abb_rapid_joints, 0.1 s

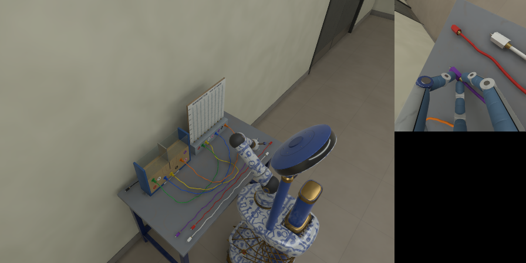R joints -4 50 -48 123 4 -7 -125, 389 -392 51, 10 -67 -73, -9 73 -68, 11, tips 0 -19 147, 10 5 148, -10 5 148. Torso joints 568. Base. Camera -269 986 1768, 47 -50 -72, -75 -66 -3
MoveAbsJ [-4.2,49.9,-48.3,122.7,3.9,-6.9,-125.0], vmax, fine, tool0;
g_MoveTo 11.5;
Set_thumb [0.0,-18.7,146.8];
Set_index [10.0,5.1,148.0];
Set_middle [-10.0,5.1,148.0];
Set_torso [568.4];
Set_base [0.0,0.0,0.0];

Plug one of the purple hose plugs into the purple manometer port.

MoveAbsJ [-2.7,45.0,-45.4,124.4,4.2,-12.6,-135.7], vmax, fine, tool0;
g_MoveTo 0.0;
Set_thumb [0.0,-18.6,147.0];
Set_index [-3.0,1.1,144.0];
Set_middle [3.0,1.1,144.0];
Set_base [0.1,0.0,0.0];
